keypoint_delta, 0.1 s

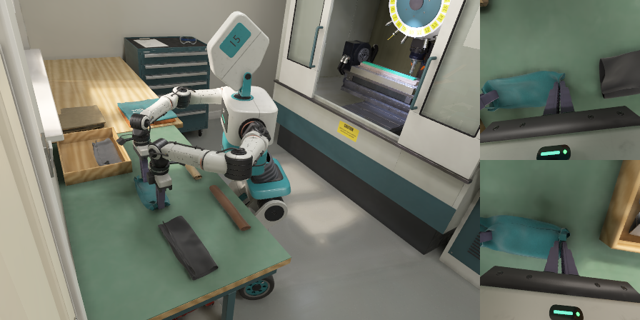R -341 822 1166, 4 100 -7, -50 8 86, 8. L -240 821 996, -4 100 7, 50 7 -87, 4. Base. Camera 837, 4 51 86, 100 -8 0

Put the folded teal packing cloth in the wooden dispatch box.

R500496500498500504502500496 L500496500502500498497500506 B500500500
